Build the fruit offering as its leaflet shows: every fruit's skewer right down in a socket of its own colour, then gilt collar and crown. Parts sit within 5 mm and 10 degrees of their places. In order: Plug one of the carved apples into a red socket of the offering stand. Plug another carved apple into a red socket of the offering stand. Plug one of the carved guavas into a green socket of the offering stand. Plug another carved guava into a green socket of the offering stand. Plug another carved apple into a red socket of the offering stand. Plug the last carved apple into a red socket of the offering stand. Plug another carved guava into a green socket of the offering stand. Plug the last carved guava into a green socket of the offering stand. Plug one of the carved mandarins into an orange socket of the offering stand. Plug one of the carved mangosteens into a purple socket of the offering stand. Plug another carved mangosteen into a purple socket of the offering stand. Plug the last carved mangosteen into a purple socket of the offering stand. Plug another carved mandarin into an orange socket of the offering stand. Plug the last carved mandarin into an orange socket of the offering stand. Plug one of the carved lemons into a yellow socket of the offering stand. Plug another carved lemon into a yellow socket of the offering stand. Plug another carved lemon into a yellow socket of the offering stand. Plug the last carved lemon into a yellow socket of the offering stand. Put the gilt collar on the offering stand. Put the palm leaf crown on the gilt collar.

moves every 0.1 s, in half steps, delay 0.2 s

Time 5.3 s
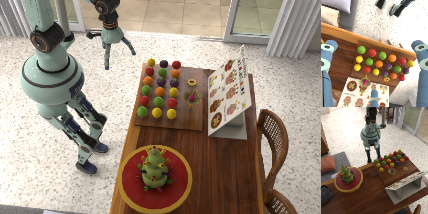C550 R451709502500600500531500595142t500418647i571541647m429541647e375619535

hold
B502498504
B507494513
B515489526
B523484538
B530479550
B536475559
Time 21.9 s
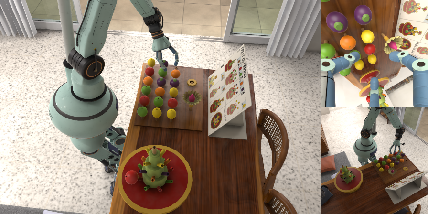C550 R505753536531582452562445445063t500461647i535520647m465520646e454631525

R431550598487488510500
R430552595487490510500
R429554591487490510500
R436550579490492510500
R448542561494494508500
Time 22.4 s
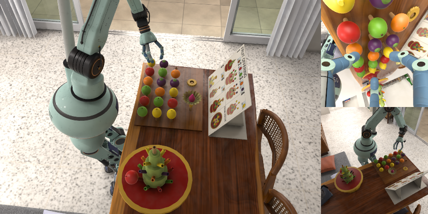C550 R487766562530578445572443460063t500461647i535520647m465520646e453645550

R467532538
R487520513
R497510500
R501504498499500502500
hold
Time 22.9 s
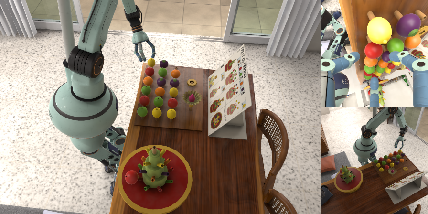C550 R479773570529577443575444464063t500461647i535520647m465520646e450652559

R500500500500500500500
hold
hold
R505512491
R508526481
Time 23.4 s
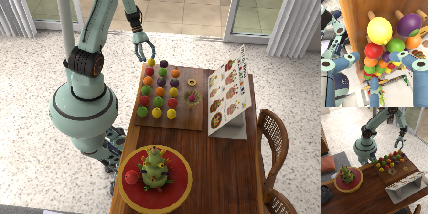C550 R479773570529576443575444464063t500461647i535520647m465520646e450652559

R513536472
R515542469
R515540469
R513534474
R509528479
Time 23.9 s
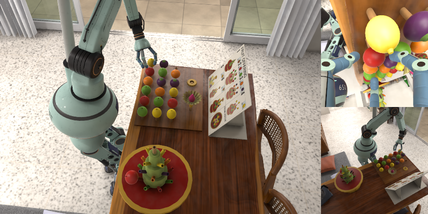C550 R482783563529576442575444464063t500461647i535520647m465520646e455657561

R507520485
R503510493
R501502498
hold
hold
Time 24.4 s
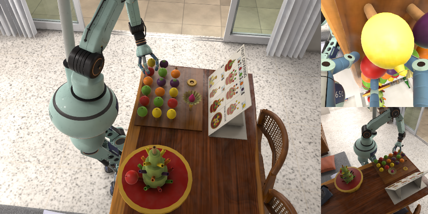C550 R484787560529577443575444464063t500461647i535520647m465520646e457659562

Rt500506500i490495500m510494501
hold
Rt500506500i495497500m505497500
Rt500506499i499499499m502499499
Rt500503499i495497498m505497498
Rt500508497i487492495m514492495
Rt500514495i479488491m521488491
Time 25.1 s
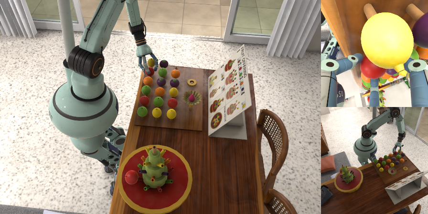C550 R484787560529577443575444464048t500468647i528516647m472516647e457659562

Rt500517493i477487489m523487489
R500492500t500517494m522488490
R500478500
R498460499
R498444499
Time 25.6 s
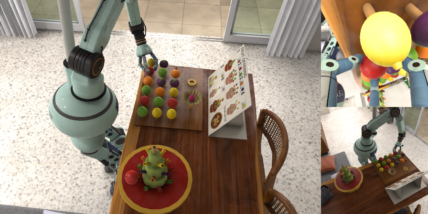C550 R484785560529577443575444464044t500469646i527515646m475515646e457657561

R506444489502500501500
R517456473503498503500
R532460448506496502500
R545452426509494502500
R553446409512492502500
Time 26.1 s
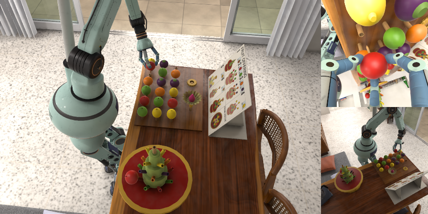C550 R488772554529579446576446463044t500469646i527515646m475515646e456646549

R555442400512490502500
R553442399512488502500
R553442399512488502500i477488490m520487491
R553442399512490502500
R552444398512490502500
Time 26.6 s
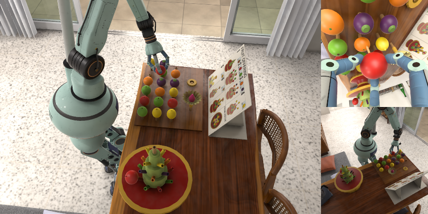C550 R503757528532585459581453465044t500469646i527515646m475515646e453629520

R550444397510490500500
R550444394511490499500
R547446394511490499500
R547446391510490500500
R546448393510490500500
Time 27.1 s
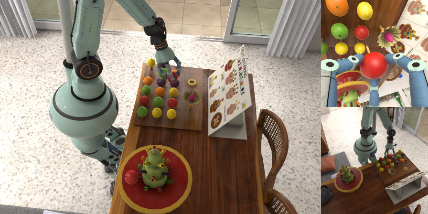C550 R517742501534590473585458467044t500469646i526515646m474514646e440621501

R545450390510490498500
R541452386510490498500
R536454385510490500500
R535458384510488500500
R530462383510488498500
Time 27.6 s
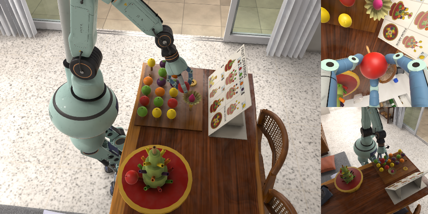C550 R528729471536592486587461470044t500469646i526515646m474514646e437620496

R526466379510488498500
R521470376510488498500
R515476373511488496500
R508482373511488496500
R501490372513488497500
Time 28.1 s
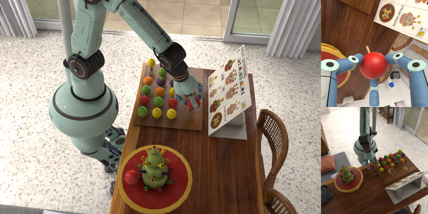C550 R535720438539592500590462476044t500469646i526515646m474514646e448624485

R494498371513488497500
R488506372512488494500
R480514373512486494500i478487490
R470524378512486494500
R463534380514488496500
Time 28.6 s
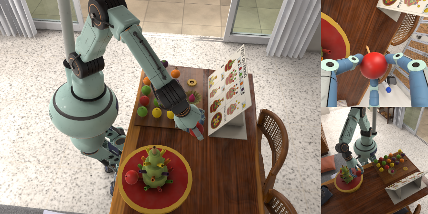C550 R534720404541590517591462482044t500469646i526515646m474514646e459635459

R455544387515488494500
R450552393513488493500
R446560402513488493500
R439568410513488493500
R436574420512490492500
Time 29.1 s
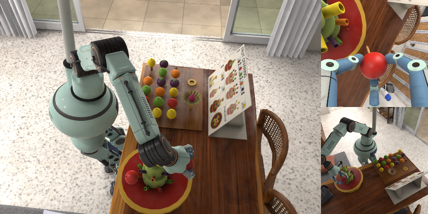C550 R522732374542584534591459488044t500469646i526515646m474514646e460657429

R436578433509492492500
R444572452507494495500
R459558477504496498500
R477538497501498498500
R488520506
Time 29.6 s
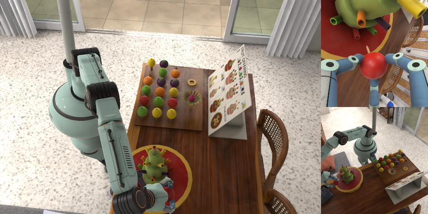C550 R507751359543578545589456491044t500469646i526515646m474514646e453682412

R495508506500500500500
R500502503
hold
hold
hold
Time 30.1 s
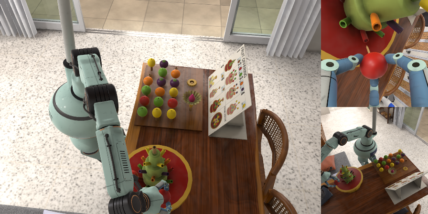C550 R505754360544578545589455491044t500469646i526515646m474514646e453681412

R501506506505498504500
R501514511509496508500
R500518516
R496520517
R495518519501500498500
R493518518
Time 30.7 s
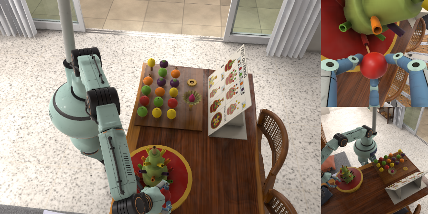C550 R505757362540578549591459491044t500469646i526515646m474514646e454683412

R494514513i479486491
R497510510
R499508507
R499504504
hold
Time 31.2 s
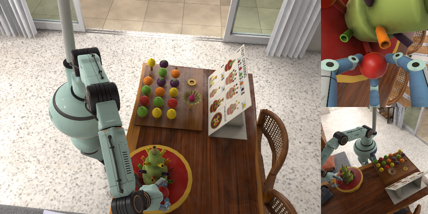C550 R504761366541577549590458491044t500469646i527514646m475514646e454680413

R499502502
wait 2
Rt500509497i488493496m511493496
Rt500499500i499500500m501500500
Rt500498500i502501500m498501500
Rt500496500i504501500m497502500
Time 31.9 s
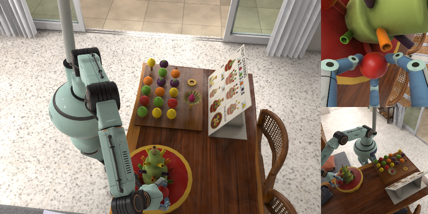C550 R503761367541577549590458491046t500468646i527515647m474515646e454679413

Rt500492500i508504500m493504500
Rm492505500
Rt500496500i504503500m494503500
Rm498502500
R498494496
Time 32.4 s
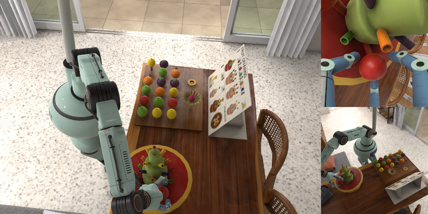C550 R503761367540577549590458491064t500460646i535519647m466520646e454679413

R492482488
R487470484
R487460481499500502500
R506446487496502505500
R534432499492506509500
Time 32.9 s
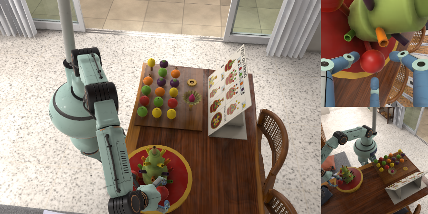C550 R501755364540577549591459491064t500460646i535520647m465520646e452679412

R560422518489510514500
R578418535483514517500
R582422554478518521500
R580432573477520522500
R568450591476520520500
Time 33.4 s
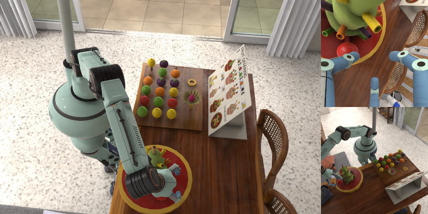C550 R517735370533588534594470486064t500460646i535520647m465520646e460662426

R553470610476520520500
R534492620478520518500
R517508625480518515500
R504520625483516512500
R494528621484514510500
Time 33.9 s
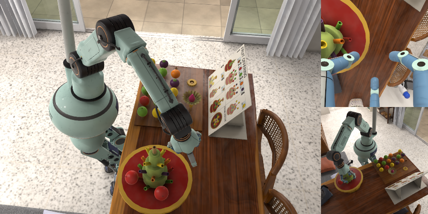C550 R529730399522597509594481473064t500460646i535520647m466520646e463638457

R486536622484512510500
R481540621485512509500
R477542618488510508500
R474542615488510508500
R471546615488510508500
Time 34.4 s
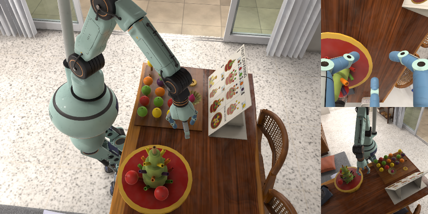C550 R524739431514599492592484465064t500460646i535520647m466520646e458628479

R469546614488512506500
R468546613488512506500
R466548614488510506500
R468550613488510506500
R466550612489512504500
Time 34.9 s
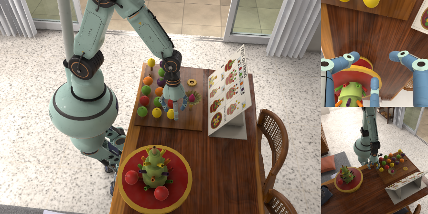C550 R515752462507597478589484458064t500460646i535520647m466520646e455626492

R463550612489512504500
R463550609489510504500
R463552609491510505500
R464552608492510504500
R467546594492508504500
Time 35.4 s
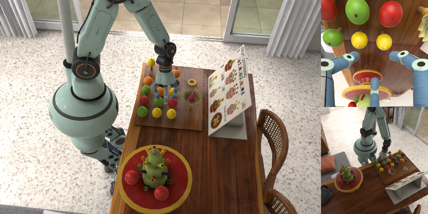C550 R504765492501594466586482452064t500460646i535520647m466520646e463630505

R474538574495506503500
R483530546499504502500
R492520517
R499510502
hold
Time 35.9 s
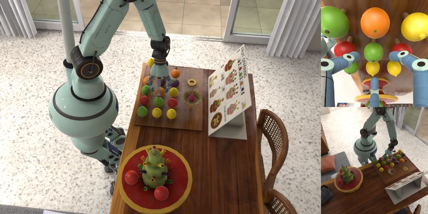C550 R498774508498592461584481450064t500460646i535520647m466520646e469636517

hold
hold
R498514493
R497530487
R498540483
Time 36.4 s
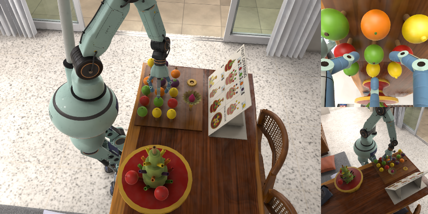C550 R498776507498592462584481450064t500460646i535520647m466520646e471637517

R499544482
R498538483
R499526489
R498512496
hold
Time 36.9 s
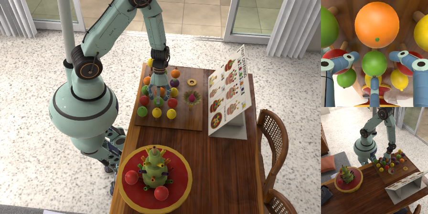C550 R498786503497592462584481449064t500460646i535520647m466520646e479644518

R500500500
hold
Rt500505500i494497499m505497500
Rt500511500i489494499m510494500
Rt500511500i490495500m510494500
Rt500503500i495497499m505497499
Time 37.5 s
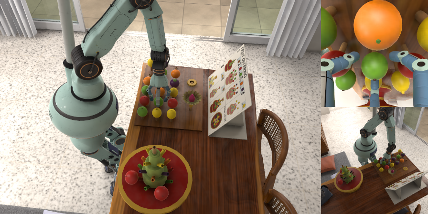C550 R497786503497592462584481449059t500462646i532518647m468519646e479644518

Rt500508497i488493495m512493495
Rt500515495i480488491m520488491
R500498500t500517494i479489491m520488491
R502484501
R502466501
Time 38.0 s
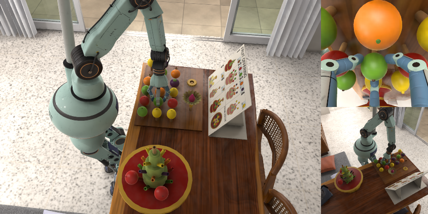C550 R497786503497592462584481449044t500469646i525514646m474515646e479644518

R500450500i481489491
R504440495
R514438480501500498500
R526440462504496498500
R535432438509492495500
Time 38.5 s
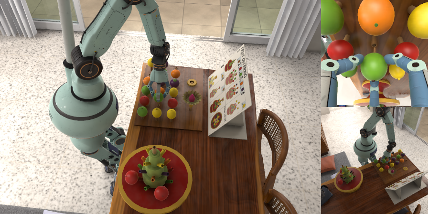C550 R498774502498592462584481450044t500469646i525514646m474515646e469634512

R537420419512490492500
R527416406513488490500
R514416400513488490500
R502420396513486490500
R492424393512486492500
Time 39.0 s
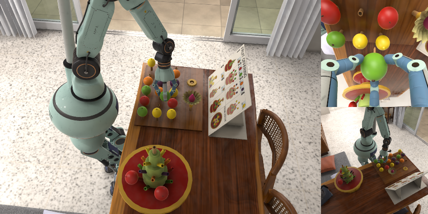C550 R507754483507596473587481455044t500469646i525514645m474515646e448623498

R482430392510488490500
R473434391510488490500
R464442389510488490500
R458448386509488489500
R451456386509488489500
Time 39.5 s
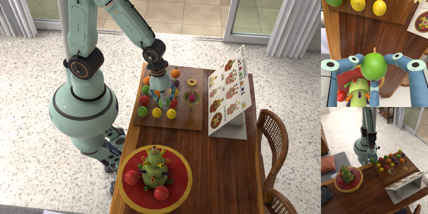C550 R504735454519597487590477462044t500469646i525514645m474515646e432620497

R448462386509488492500
R445470383509488492500
R444478382509488489500
R444488382509488489500
R442496381510488490500
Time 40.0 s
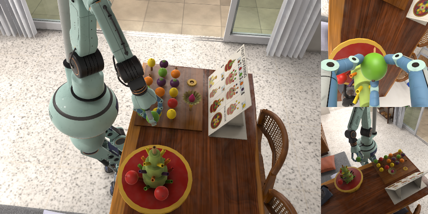C550 R491724423530595499591471470044t500469646i525514645m474515646e436620488

R446506379510488488500
R450514377510488488500
R457528378510488485500
R466540380511488483500
R480556386511488483500
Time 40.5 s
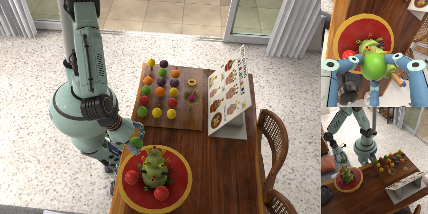C550 R477724390541590513590463477044t500469646i525514645m474515646e438629455

R496570391509486482500
R516584410509488482500
R531592433508492483500
R536578468503496490500
R534560496499498494500t500516494i482489492
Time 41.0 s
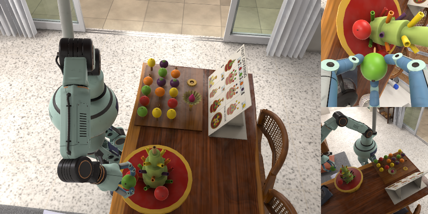C550 R476742363552580528585451483044t500469646i525514645m474515646e437656421

R521532512
R510516510
R503506505500500500500
R502502501
hold
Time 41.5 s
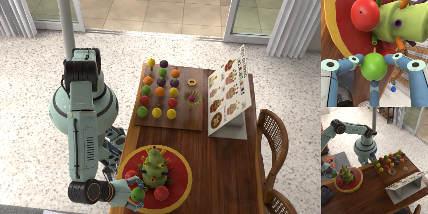C550 R482753362555578530584448484044t500469646i525514645m474515646e439661418

hold
R504506508496500502500
R509512515492500504500
R510516519
R510518519
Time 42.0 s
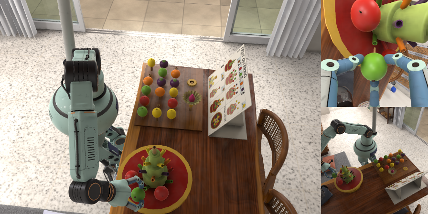C550 R482754363554579529584448485044t500469646i525514645m474515646e440659420

R509520518
R509518515
R507514513
R505510509
R503508505
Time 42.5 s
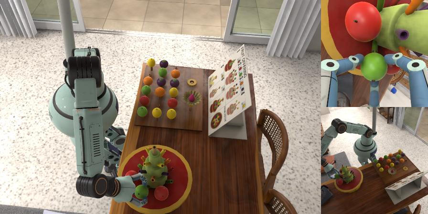C550 R485759367554580527584448486044t500469646i525514645m474515646e442658421

R502506504
hold
hold
Rt500512495i486491494m514491494
Rt500504499i495497499m505497499
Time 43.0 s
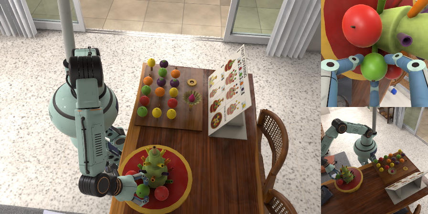C550 R485760369553580527584448486045t500469646i525514646m473515646e443658421

Rt500499500i501500500m499500500
Rt500497500i503502500m498502500
Rt500495500i504502500m496502500
Rt500493500i507504500m494504500
hold
Rt500498501i504503501
R498498499
R491486495
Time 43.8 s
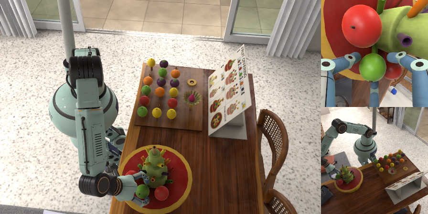C550 R485760369553580527585448486060t500461646i533518646m467519646e443658421

R481470492
R464450494499500502500
R451438504498502506500
R448446542494504513500
R453464583490504522500
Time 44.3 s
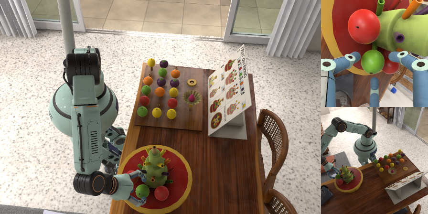C550 R479753367553581526585449486062t500462647i534520647m466520646e439652424

R469480614485506531500
R487490631480508538500
R506496636477510541500
R520498637476510542500
R533498635477510541500
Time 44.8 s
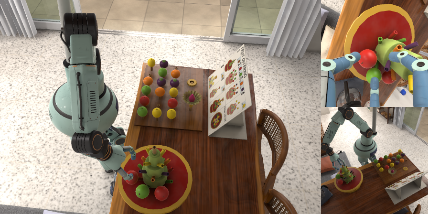C550 R470746393532594511594470485062t500462647i533520647m466520646e441629457

R539500632477510541500
R545506629477510538500
R546512627478510534500
R543520625479510532500
R540528625480510530500
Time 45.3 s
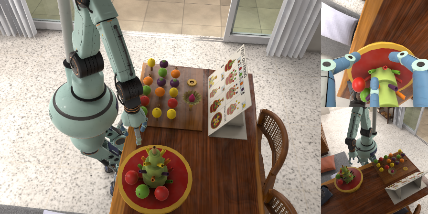C550 R479746429496599486598501480062t500462647i533520647m466520646e443622486

R534538626480508528500
R527546625481508526500
R521552623481510526500
R517556622483510525500
R511560623485508521500
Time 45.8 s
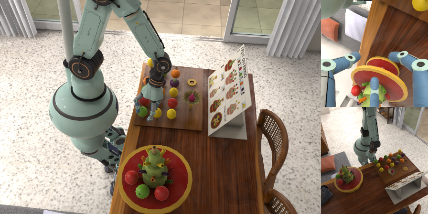C550 R486755462470590468593521470062t500462647i533520647m466520646e461628495

R506560616488506518500
R502556597490506515500
R497546570494504511500
R495532537
R494516511
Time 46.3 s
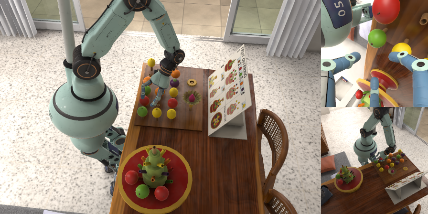C550 R488770491454577457587531462062t500462647i533520647m466520646e481643511

R497506500
R498504499502502501500
R500502500
hold
R498502499
